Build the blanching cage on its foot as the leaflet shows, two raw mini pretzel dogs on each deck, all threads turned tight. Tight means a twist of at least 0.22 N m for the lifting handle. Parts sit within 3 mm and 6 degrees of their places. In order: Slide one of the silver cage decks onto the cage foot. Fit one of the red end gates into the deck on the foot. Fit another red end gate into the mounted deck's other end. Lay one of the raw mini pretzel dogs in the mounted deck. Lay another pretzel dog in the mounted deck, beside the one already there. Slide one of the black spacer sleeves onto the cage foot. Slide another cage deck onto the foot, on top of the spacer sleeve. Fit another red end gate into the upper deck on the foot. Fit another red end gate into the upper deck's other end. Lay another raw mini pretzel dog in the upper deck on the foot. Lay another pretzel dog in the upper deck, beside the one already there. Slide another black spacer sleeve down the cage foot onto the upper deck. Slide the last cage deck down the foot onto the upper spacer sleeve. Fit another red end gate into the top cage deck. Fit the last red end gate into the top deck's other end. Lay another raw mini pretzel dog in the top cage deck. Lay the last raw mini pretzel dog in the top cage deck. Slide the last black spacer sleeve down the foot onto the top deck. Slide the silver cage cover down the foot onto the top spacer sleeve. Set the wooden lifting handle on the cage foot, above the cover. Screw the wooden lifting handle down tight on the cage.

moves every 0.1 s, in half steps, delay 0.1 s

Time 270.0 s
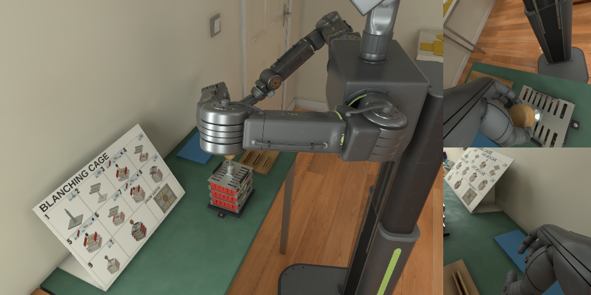C536 R511681538489593465401486496018t514518590i514561592m505537562r491534555l482533550e597603575 L498660464468594485416465459033t513483604i518437605m503438605r490445602l476443592e498591393

L499498489498648499500e513438563
L499498491498632499500e516442556
L498498493498612499500e515452545
L498498493500576500500
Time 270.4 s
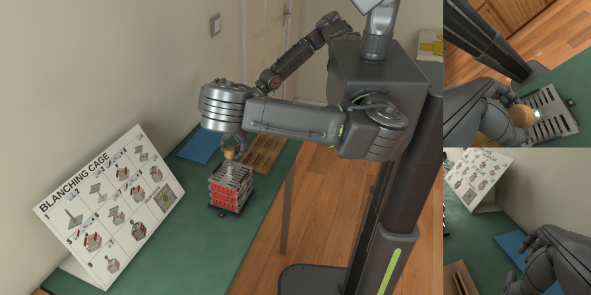C536 R511681538489593465401486496018t514518590i514561592m505537562r491534555l482533550e597603575 L498660464468594512412466532033t512483604i518437605m503438605r490445602l476443592e499584401

hold
L499498496499518502500
hold
hold
